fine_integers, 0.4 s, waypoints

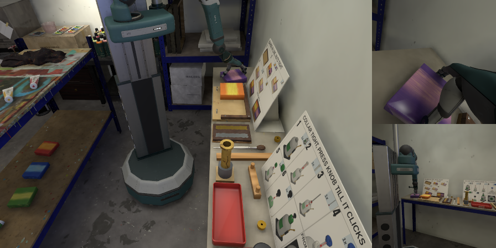R 86 576 30, -6 2 -100, 15 99 1, 96, tips 15 -28 113, 21 113 120, 5 112 122. Base. Camera 1214 -153 735, -73 25 -64, 37 93 -6
8588,57562,2990,-2390,-30730,-180,9600,1528,-2844,11342,2099,11308,11981,493,11230,12234,0,0,0

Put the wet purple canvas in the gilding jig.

8152,54928,2872,-929,-31424,-13,9600,1468,-2737,11345,2109,10691,12229,378,10668,12317,-2,0,1
